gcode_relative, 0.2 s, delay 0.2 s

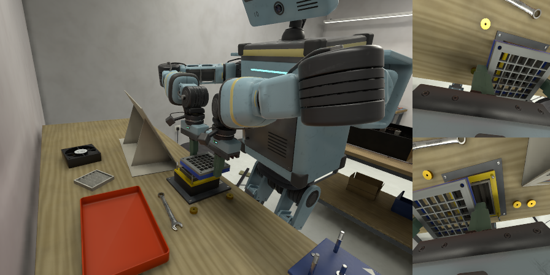R 329 -72 115, -2 5 -100, 14 -99 -5, 0. L 309 65 116, 1 -4 -100, 15 -99 4, 0. Base. Camera 621 542 432, -45 -82 -34, -89 46 8

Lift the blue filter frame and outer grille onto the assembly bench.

T1 G91 G1 X-2.3 Y36.2 Z-2.2 A0.0 B0.0 C0.0 S0.4
T2 G91 G1 X-2.2 Y37.3 Z-2.1 A0.0 B0.2 C-0.2 S0.4
